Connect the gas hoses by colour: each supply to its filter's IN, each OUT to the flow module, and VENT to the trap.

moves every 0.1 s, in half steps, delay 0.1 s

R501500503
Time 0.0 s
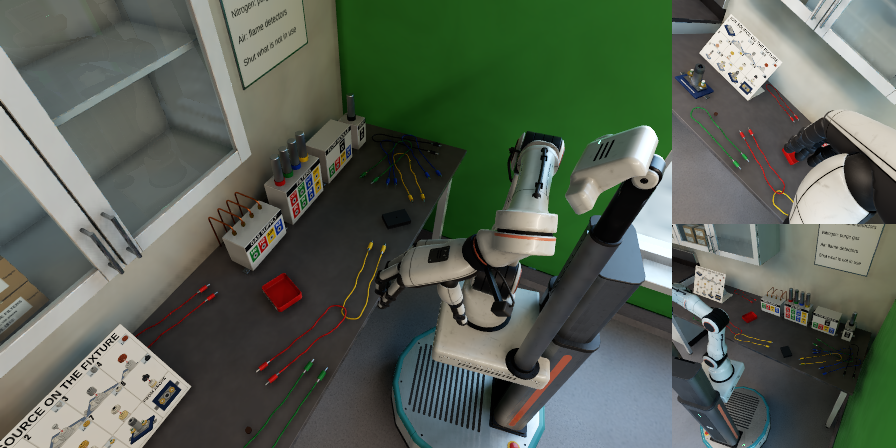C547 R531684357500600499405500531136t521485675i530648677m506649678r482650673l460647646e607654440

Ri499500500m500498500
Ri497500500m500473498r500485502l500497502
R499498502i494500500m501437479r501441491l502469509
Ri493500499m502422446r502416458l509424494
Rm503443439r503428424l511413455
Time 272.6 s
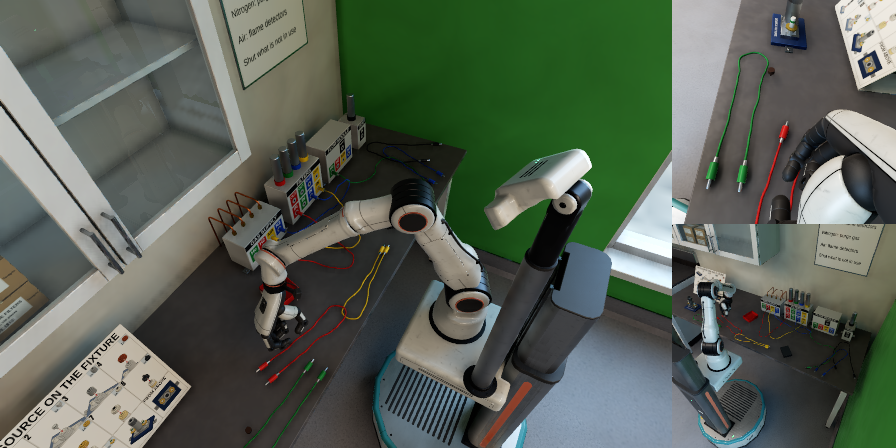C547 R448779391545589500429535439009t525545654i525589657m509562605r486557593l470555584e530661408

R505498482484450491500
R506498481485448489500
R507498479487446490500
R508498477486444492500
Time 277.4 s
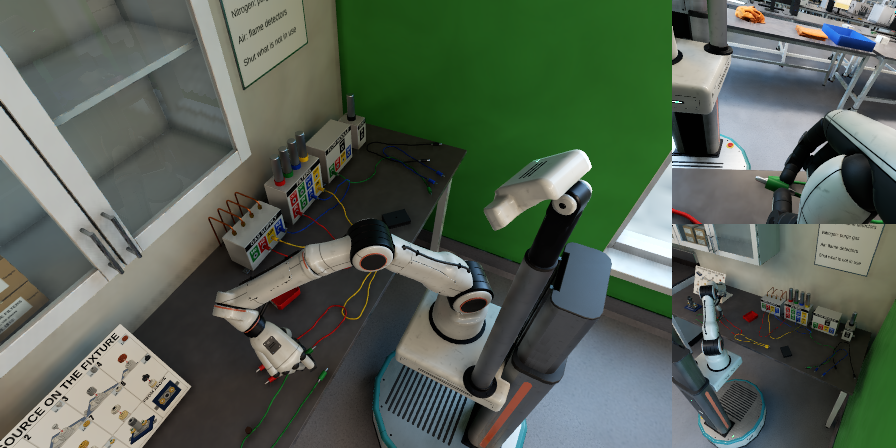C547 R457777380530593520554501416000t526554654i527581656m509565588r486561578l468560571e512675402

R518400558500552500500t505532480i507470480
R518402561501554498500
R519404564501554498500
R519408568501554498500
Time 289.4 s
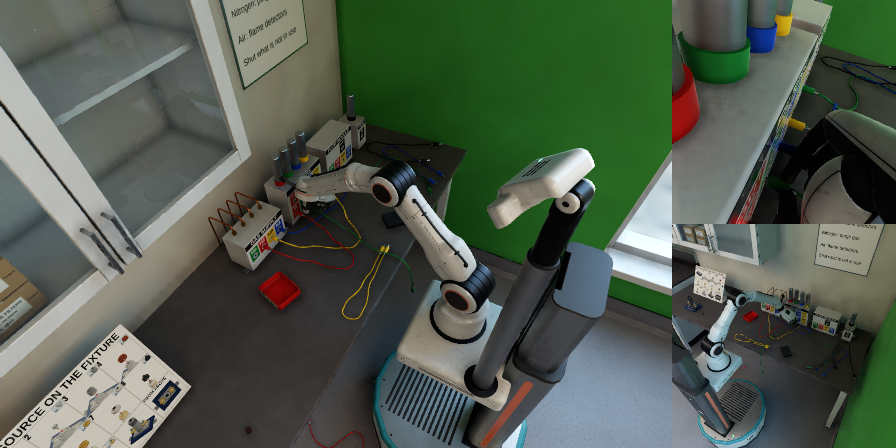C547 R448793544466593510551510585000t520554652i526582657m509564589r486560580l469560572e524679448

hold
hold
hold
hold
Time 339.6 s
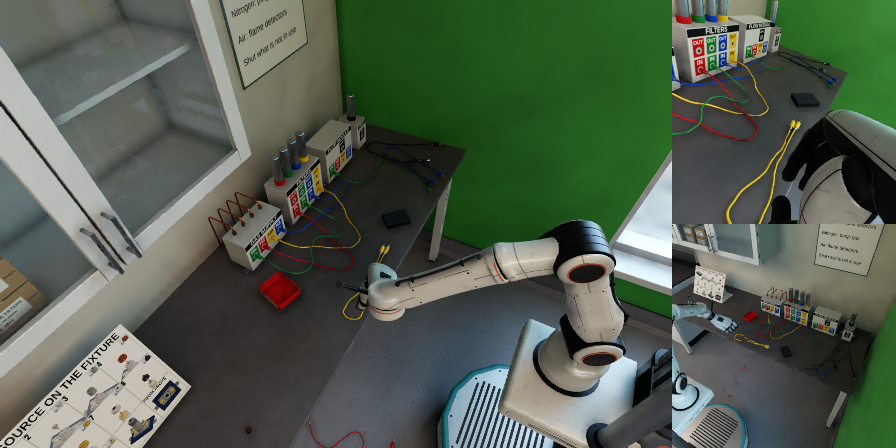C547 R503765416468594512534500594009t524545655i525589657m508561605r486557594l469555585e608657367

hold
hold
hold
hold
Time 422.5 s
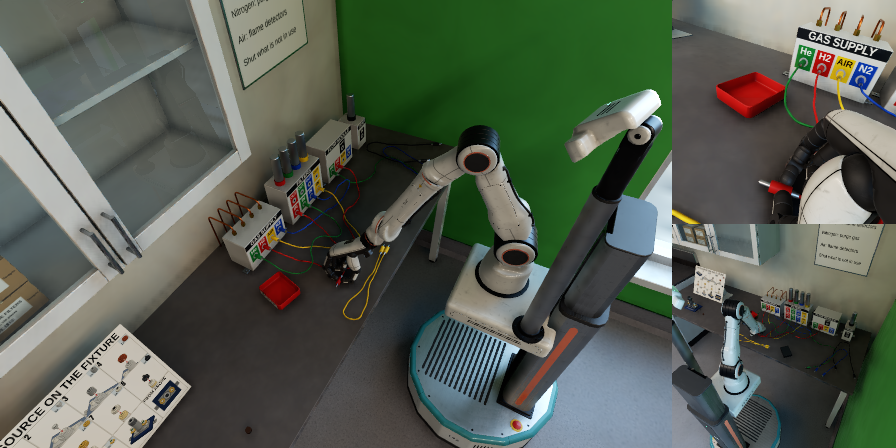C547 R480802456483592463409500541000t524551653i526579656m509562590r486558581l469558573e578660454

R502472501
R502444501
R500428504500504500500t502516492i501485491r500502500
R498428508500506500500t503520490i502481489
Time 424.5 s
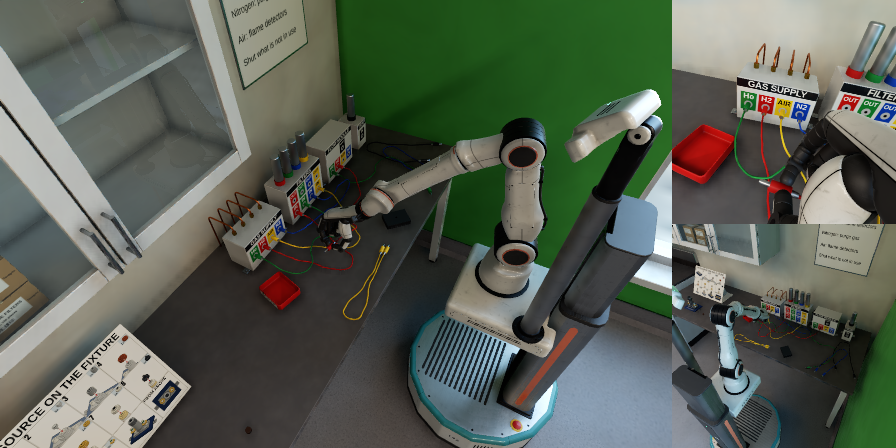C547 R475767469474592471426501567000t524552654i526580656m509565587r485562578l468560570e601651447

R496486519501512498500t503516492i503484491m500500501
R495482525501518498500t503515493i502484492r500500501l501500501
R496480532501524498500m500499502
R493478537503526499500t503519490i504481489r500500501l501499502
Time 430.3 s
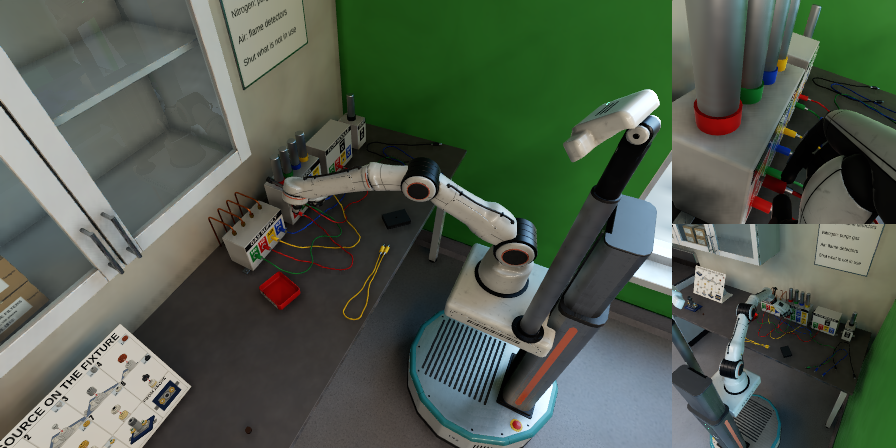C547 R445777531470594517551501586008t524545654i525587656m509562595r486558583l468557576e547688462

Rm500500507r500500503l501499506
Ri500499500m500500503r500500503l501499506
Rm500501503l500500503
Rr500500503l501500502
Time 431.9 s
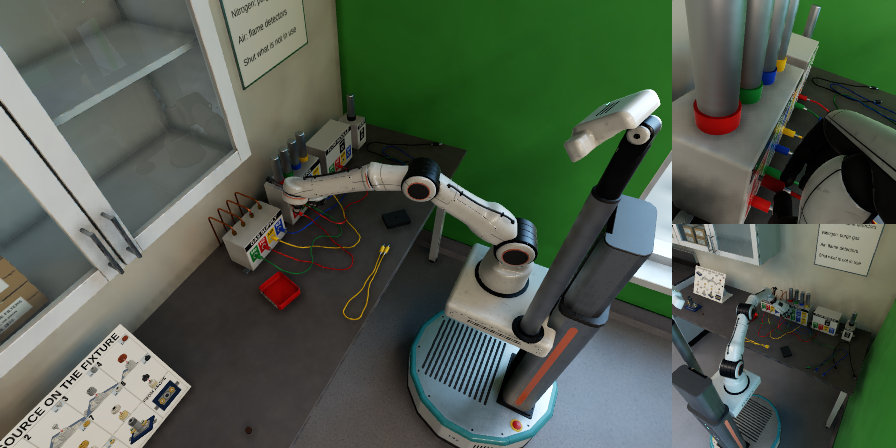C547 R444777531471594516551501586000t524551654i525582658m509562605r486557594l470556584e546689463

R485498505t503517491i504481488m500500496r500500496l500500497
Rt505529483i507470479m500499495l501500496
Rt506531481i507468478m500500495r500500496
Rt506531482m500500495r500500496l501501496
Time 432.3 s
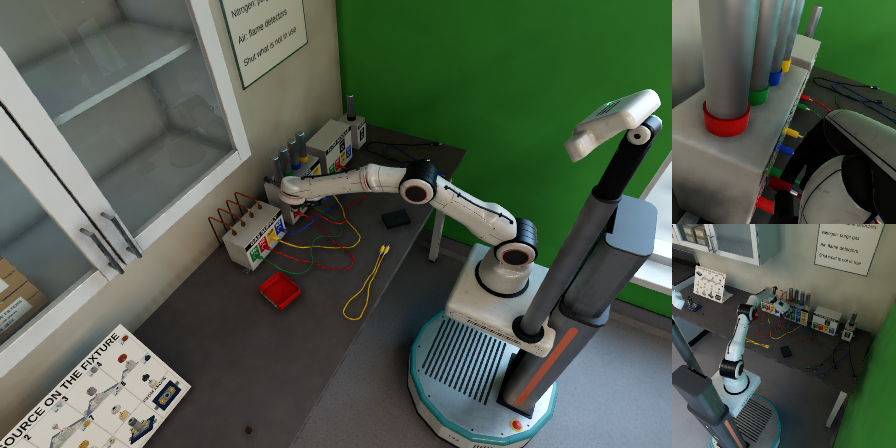C547 R442777532470594517551501586000t524552653i526581656m509562600r486557590l470556581e545692463

Rm500500496r500500496
Rm500500496r500501496l500501497
R494494503i507468478m500500496r500501496l500501497
R493494505
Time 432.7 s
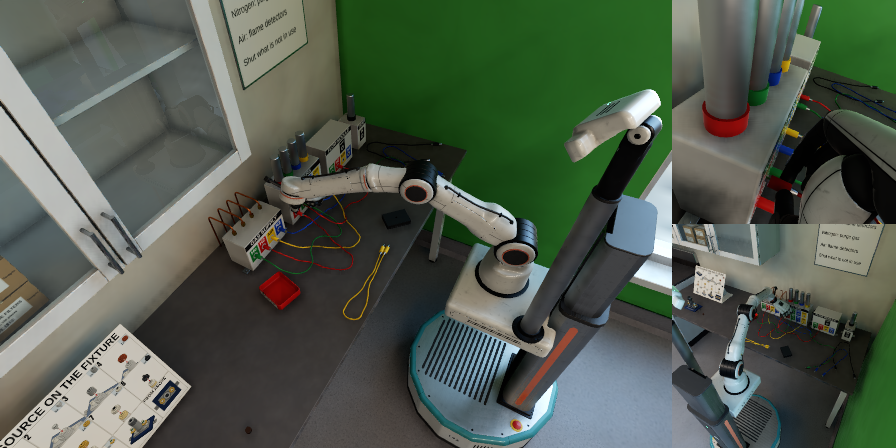C547 R442777532470594517552501586000t523553653i526581656m509562595r486558585l470557577e544692463

R490492506m500500496r499501496l500501497
R490492506m500501496l500501497
hold
Rm500502498r500502498l500501498
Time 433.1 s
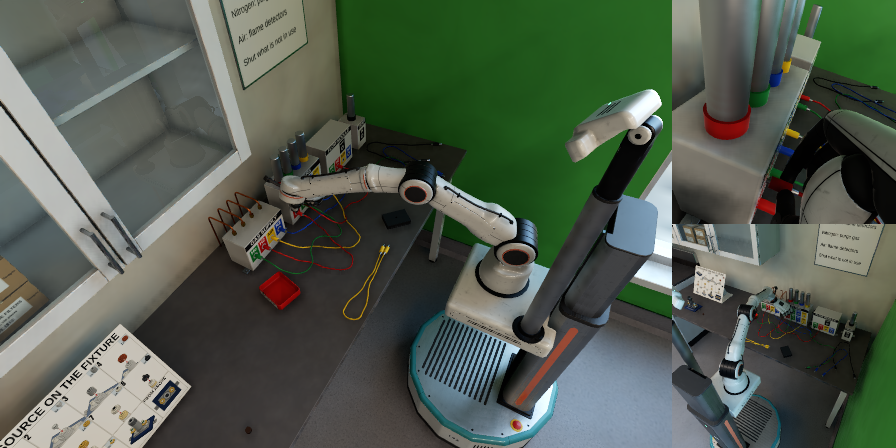C547 R442777532470594517552501586000t522553652i526581656m509563591r486558581l469558574e544693464

hold
hold
R488492505r499502499
R485492505
R484492505
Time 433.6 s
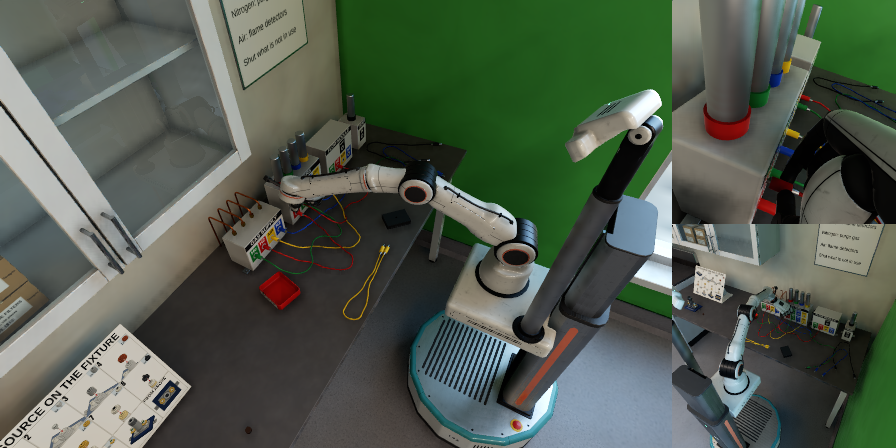C547 R442777532470594517552501586000t521553652i526581656m509564589r486561580l469559572e544693464

R482492504
hold
hold
R493492501t507523488i505474485
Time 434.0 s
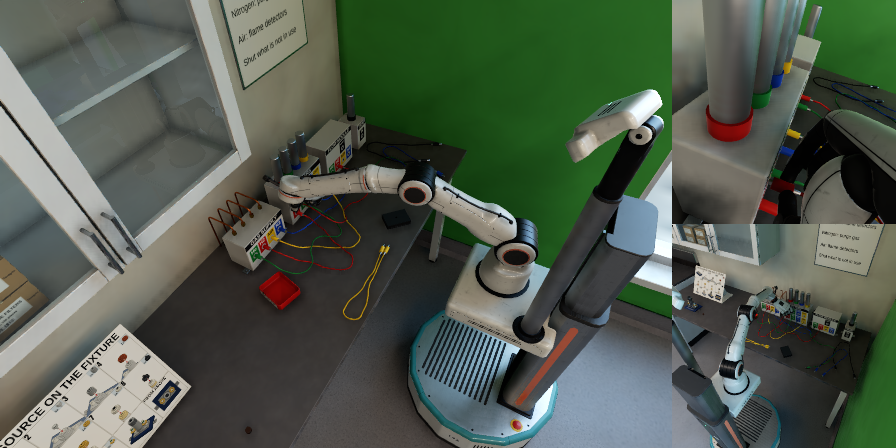C547 R441777533470594517552501585000t520554652i526582656m509564589r485561579l469559572e543694464

R500494496501496498500t503508497i502490496
R516500488t500499500i500499500
R529506485i499501499
R530506487t498499499i499501499
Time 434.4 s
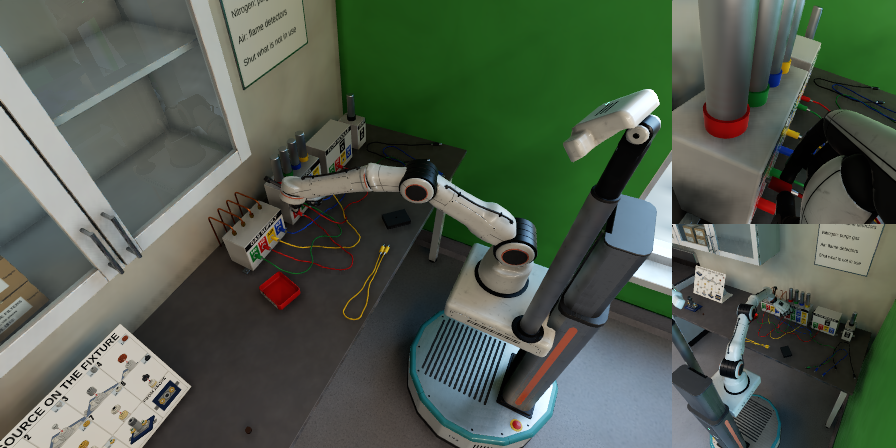C547 R443777531470594517551501586001t521551653i526583657m509564589r485561579l469559572e546689463

R519502495t499499499i500502499
R509498500t501497500i500504500m500499502r500499502l500499502
Rt503496501m500499508
Rt503497502m500499508r500497508l501497507
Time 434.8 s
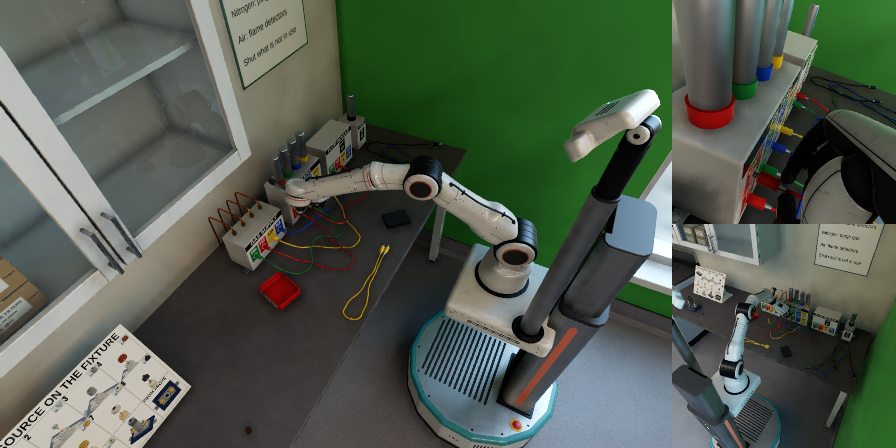C547 R446778530470594517551501586003t520550652i525586656m509564591r485560580l468559573e547688462

Rt503498502m500500509r500498505l501499504
Rt502503501i500498500m500499510r500498511l502498510
R503496499t502506500i500495500l501499507
R502492501t501505500
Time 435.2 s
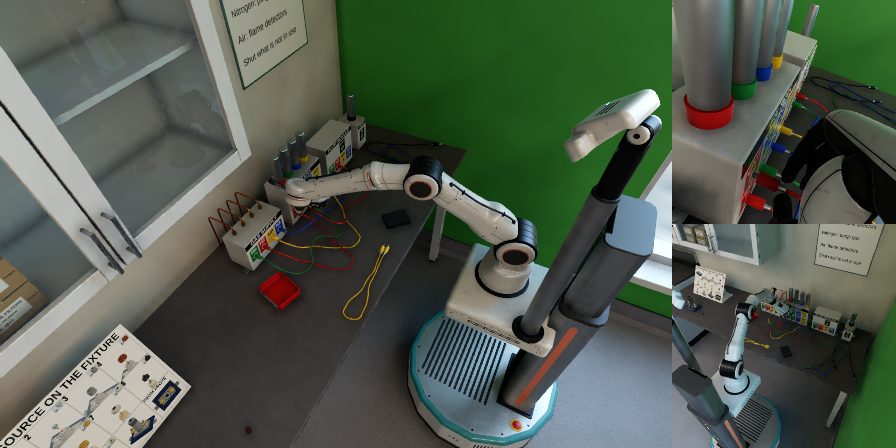C547 R446778530471594517551501586002t524550654i526585656m509562605r486557592l470556583e547687462

R496492502t500503500i500495500
R491494504t500497500i500495500
R487496506t500497500
R487496506t501504498i501495497m499500499l501500499
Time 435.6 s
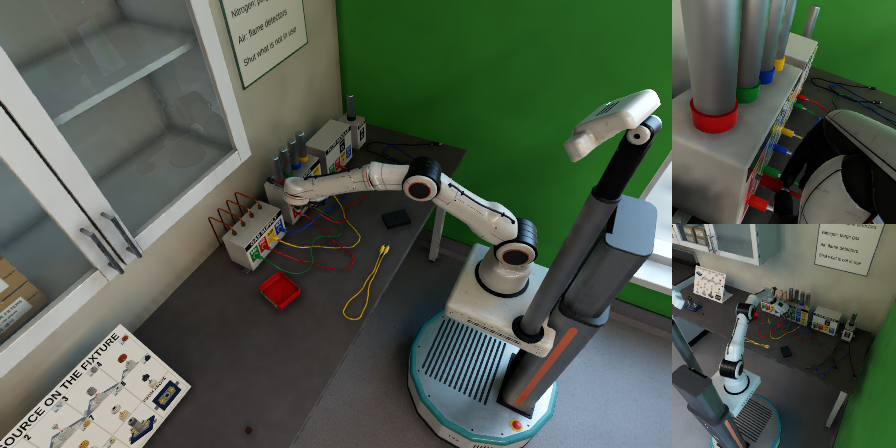C547 R444777531471594517551501586001t523549654i526581657m509562606r486557593l469556585e546689463

R487498506t504521490i504484489m500500496r500500497l501500497
R487498506t506533482i506473481m500499495r500500496l501500496
Rt507534479i506469478m500500495r500500496
R492496502t507532481m500500495r500500496l501501496
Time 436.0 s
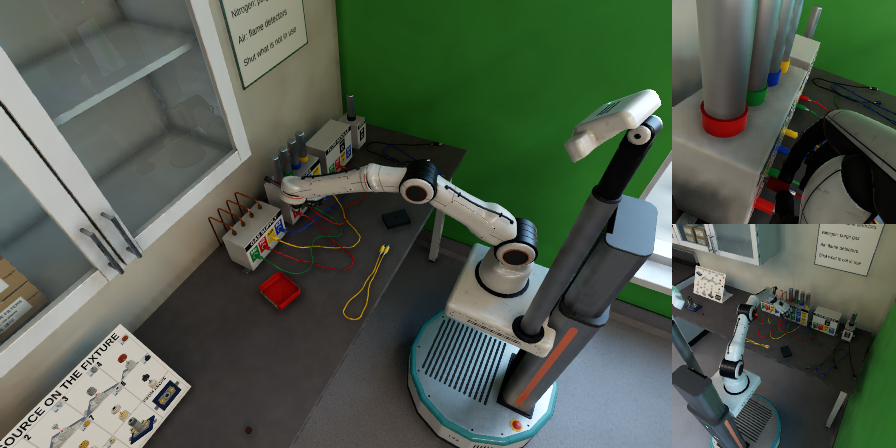C547 R442777532471594517551501586000t522553653i528581656m509561601r486557590l470556582e545692463

Rm500500495r500501496
Rm500500496r500501496l501501497
Rm500500496r500501496l500501497
R494498503m500500496r500501496l500501497
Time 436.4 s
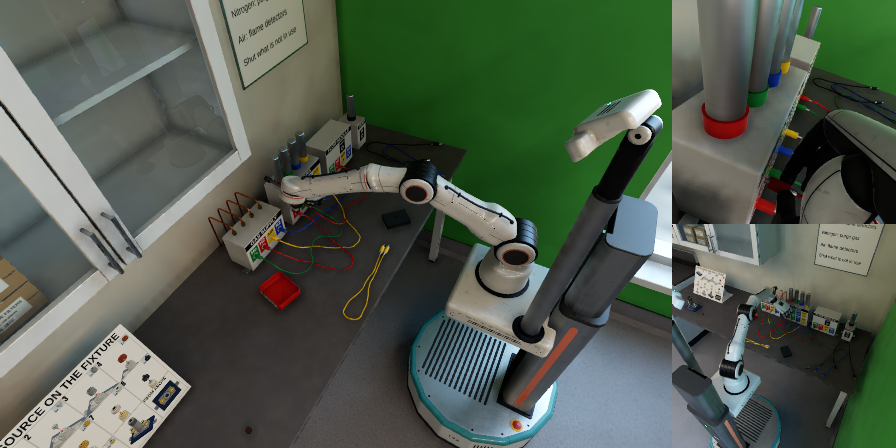C547 R442777532471594517551501586000t521553653i526581656m509562595r486558585l470557577e545692463

R491496504
R489496503i507470479m500501496r500501496l500501497
R488494505
hold
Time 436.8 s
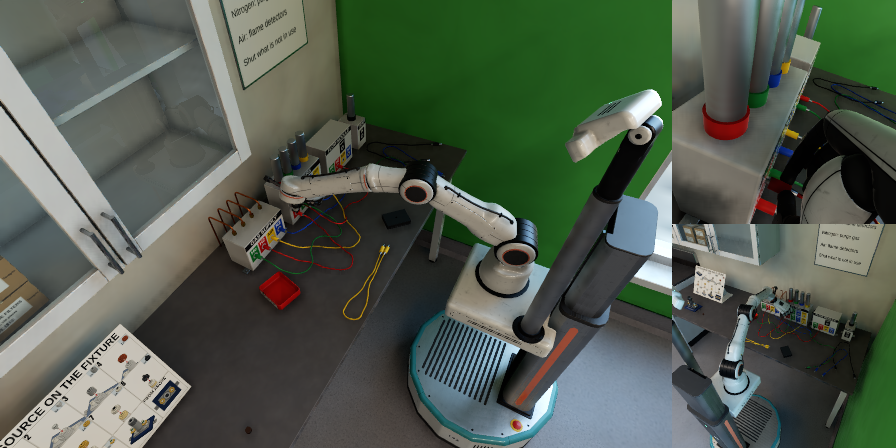C547 R442776532471594517552501586000t520554653i526581656m509563590r486559581l469559574e544693464

Ri507469479m500501499r499502498l500501499
hold
hold
R486496504
R485496503
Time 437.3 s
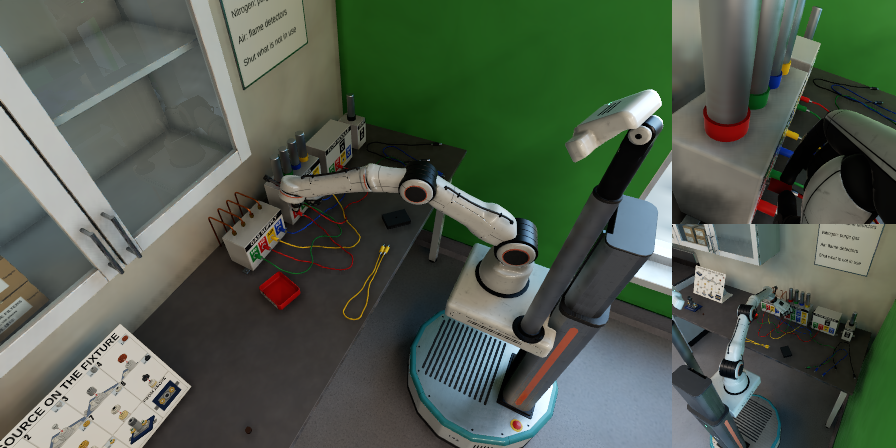C547 R442776532471594517552501586000t520554653i526581656m509564589r486560579l469560572e544693464

R482496504
R482496504
R482496504
hold
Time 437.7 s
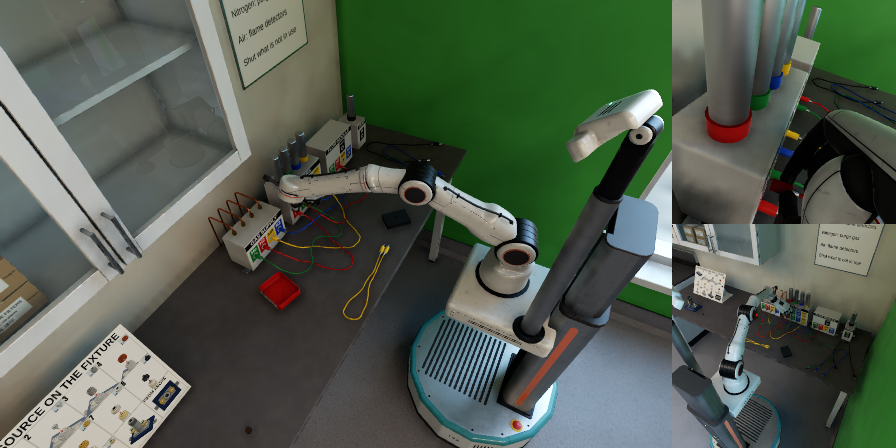C547 R441776533471594517552501585000t519554653i526581656m509564589r486560579l469560572e544694464

hold
R491496500t505516492i503483491
R498498495t501500500i500499500
R513504489t500499500i500501500
R529512485t500498500
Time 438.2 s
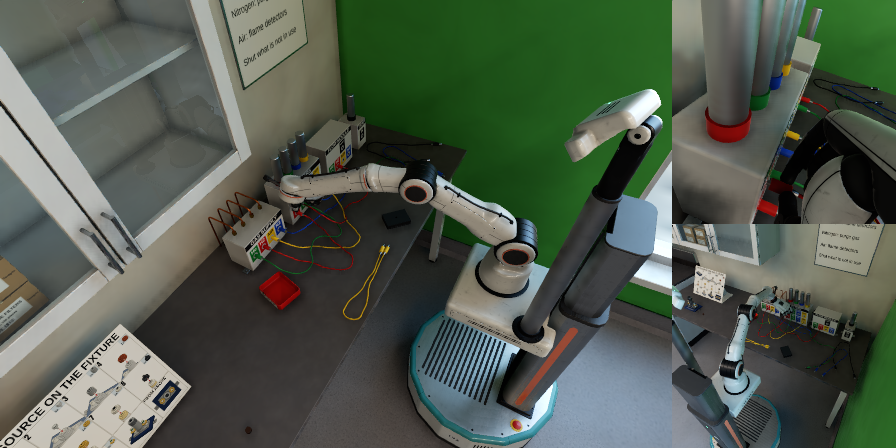C547 R442776532470594517551501586000t520553653i525583657m509564589r486560579l469560572e545691463

R530512487t499498499i500501499
R519504495t500497499i500501499
Rt502496500i500504500m500499506r500500504l501497503
Rt504496502m500498510r500498505l500498504
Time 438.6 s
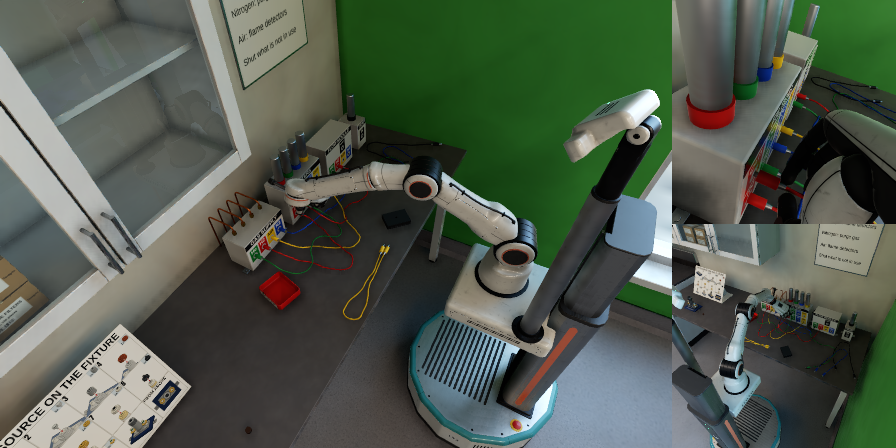C547 R446778530470594517551501586003t519550652i526584656m509563590r486560580l469559573e547688462

Rt504497502i499502501m500497511r500497510l501497508
Rm500500509l501499505
Rt502504501i500498501m500501507r500499509l501498508
R504494500t502506500i501495500l501499505
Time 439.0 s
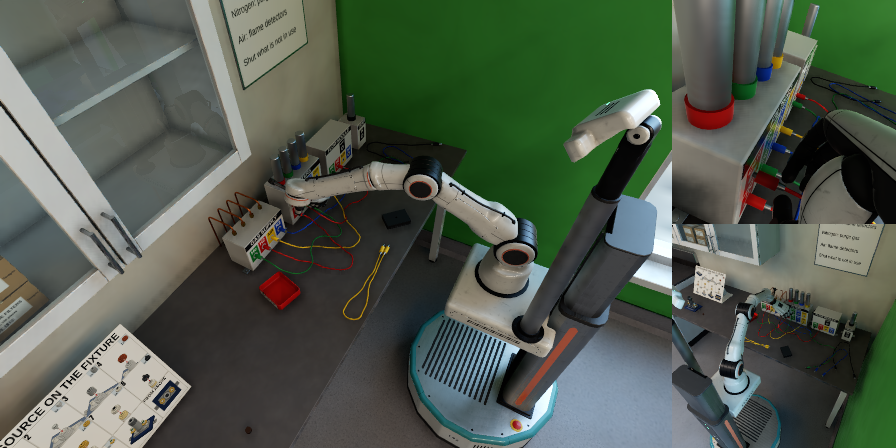C547 R446778530471594517551501586005t523547654i525586657m509562603r486557590l469556581e547688462

R503492499i501495500
R499492502t500504500i500494500
R491496504i500495500
R487496506t500502500i501495500
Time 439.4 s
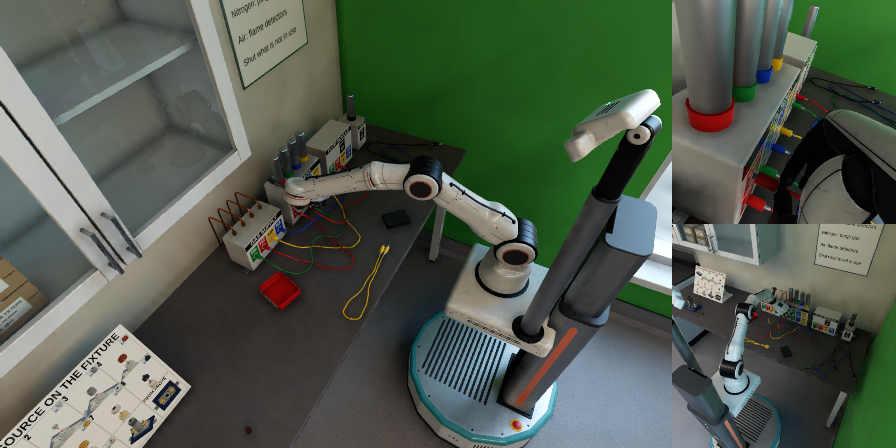C547 R445777530471594517551501586000t524553655i526581657m509562605r486557594l470555585e547688462

R487498506t500499500i500499500
R485498505t503511494i503487492m500500498r500500498l500501498
R483498506t506525486i506474483m500499495r500500496l501500496
Rt509535478i508466474r500500496l501501496
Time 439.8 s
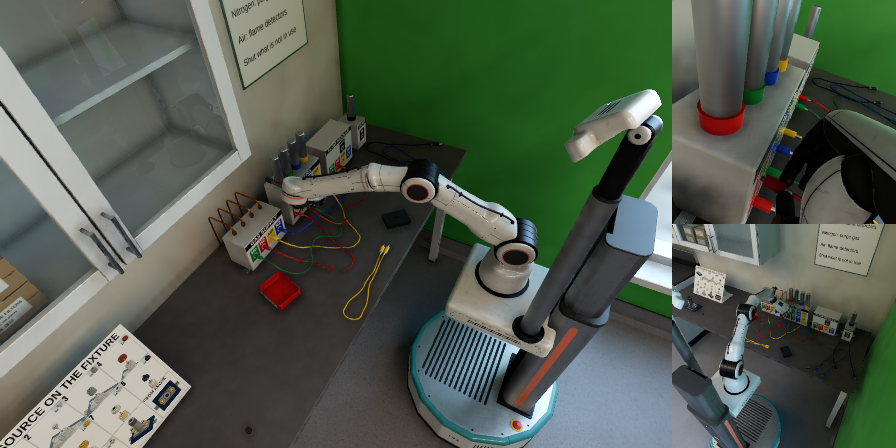C547 R443777531471594516551501586000t520553653i526580657m509562603r486557592l470556583e545692463

Rt509533480i507467476m500500495r500500496l501501496
Rm500500495r500500496l501501496
Rr500501496
Rm500500496r500501496l500501497
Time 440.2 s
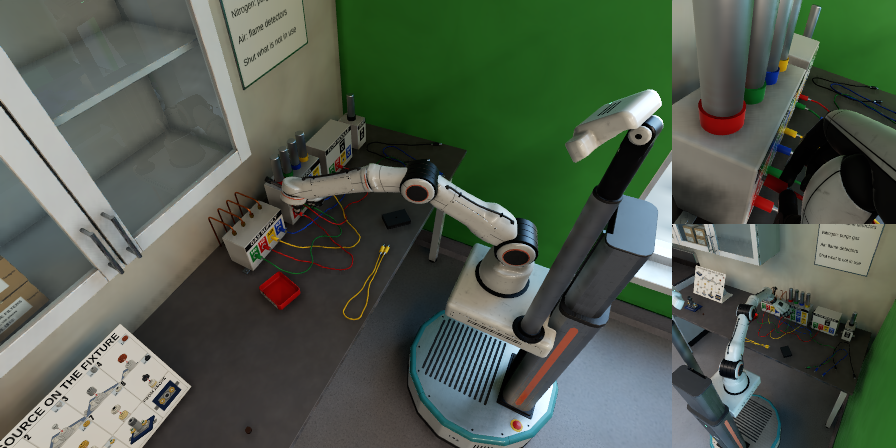C547 R443777531471594517551501586000t519555652i526580657m509562597r486557587l470557578e545692463

R490494506t510531482m500500496r500501496l500501497
R489492507
Rm500500496r500501496l500501497
R489490507
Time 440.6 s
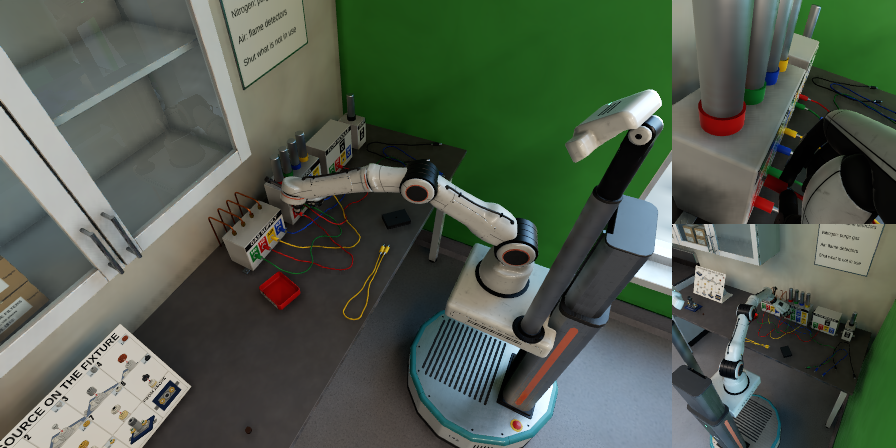C547 R443777531471594517552501586000t519555652i526580657m510562593r486558583l470558575e545692463

Rm500501497r500501497l500501498
R489492507m500502498r499502498l500501499
hold
R490492506
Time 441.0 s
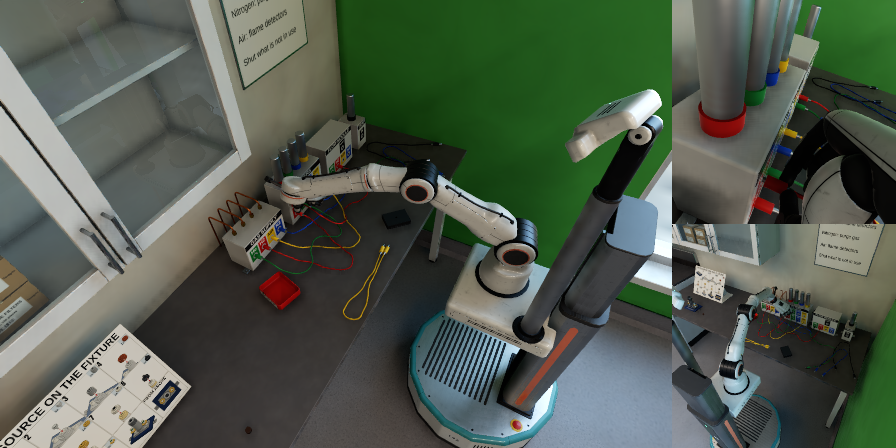C547 R443777532471594517552501586000t518556652i526580657m510564589r485560580l469559572e545692463

hold
R487492506
R484490507
R483490506
R485494505
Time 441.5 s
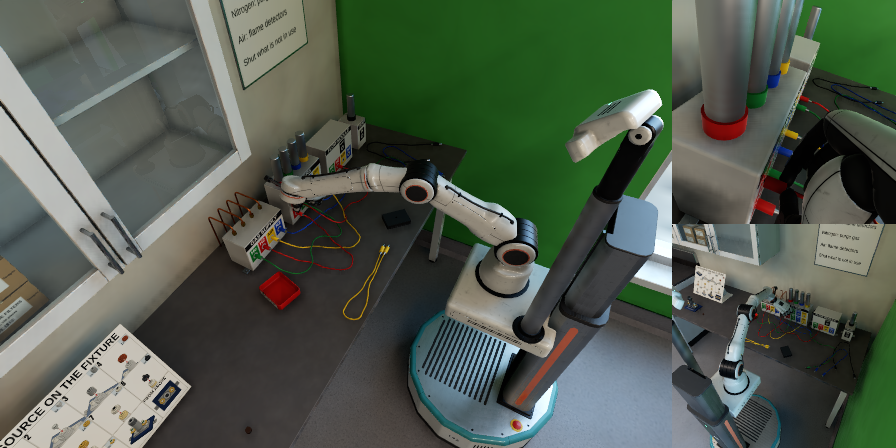C547 R442776532471594517551501586000t518556652i526580657m510564589r485560580l469559572e545692463

hold
R487494506
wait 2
R505498498t511527484i507470479m500500501r500501500l500500501
R521502491t509513493i504484489m500499507r500499502l500500504
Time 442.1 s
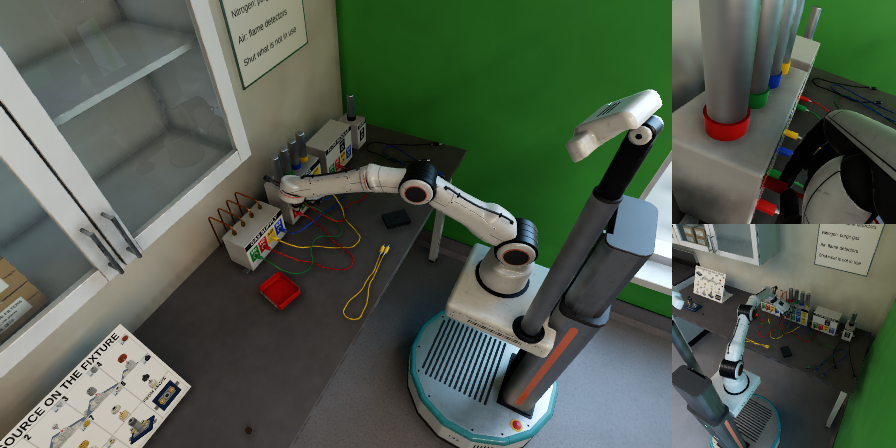C547 R442776532471594517552501586000t518556652i526580657m510564589r485560580l469559572e545692463

R522504490t506496500i500502498m499498512r500497509l501498506
R518496492t503490502i497508500m499501511r500497512l502496510
R514470492t500490502i492510500m499500509
R518444489t499492502i496508501m500500505r500500506
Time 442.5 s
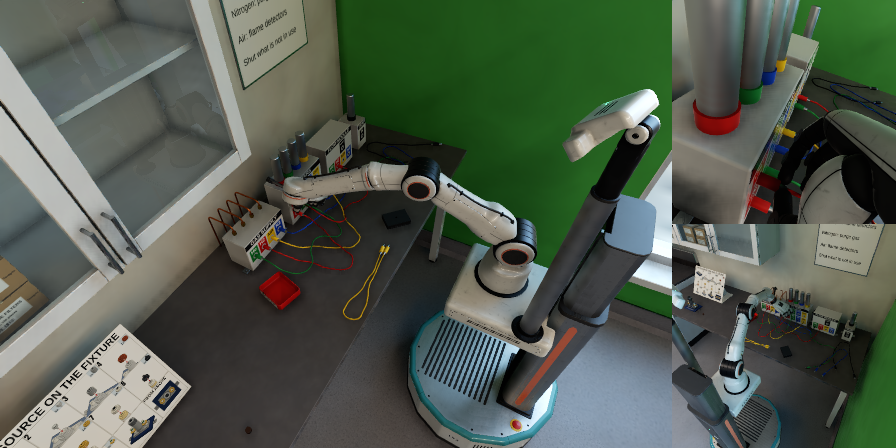C547 R445777531471594517551501586000t525551653i528582655m509562600r486557588l469557579e547689463

R545434473500510500500t500497500i499502500m500499502l500500502
R574444455502524501500t500500499m500499501
R591474441503540499500t500501500
R597506435504554498500m500500501
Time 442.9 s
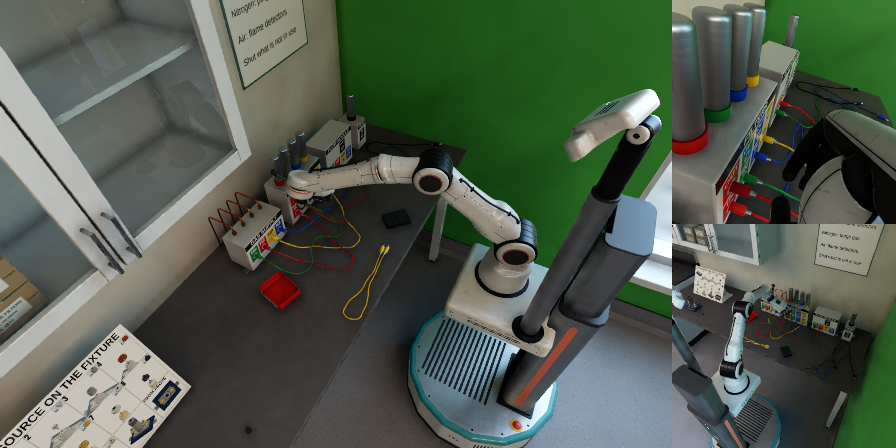C547 R456763524471593521560501580010t524544654i525589656m509562605r486557593l469556584e556676457

R598524434504560498500
R595524434502562497500
R597524435503562495500
R597524435503562495500
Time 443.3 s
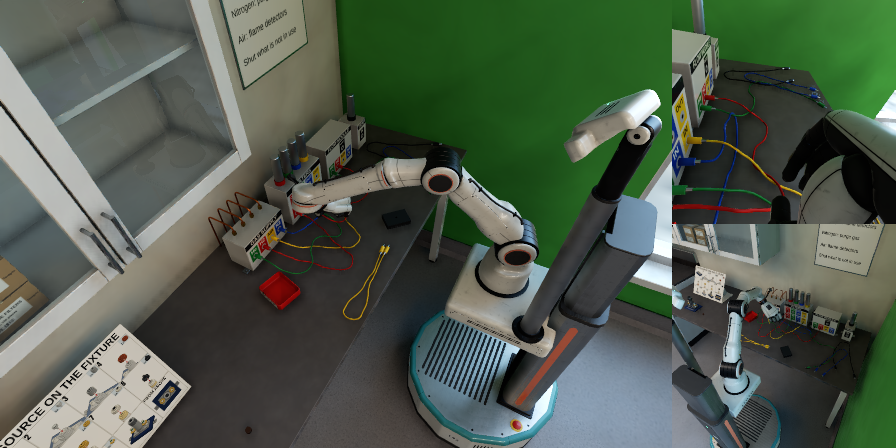C547 R478768510484593534589499546009t524545655i525589656m509562605r486557594l469556584e556675453

R595526434503562495500
R597526435500562496500
R596524437500562496500
R592528439500560496500
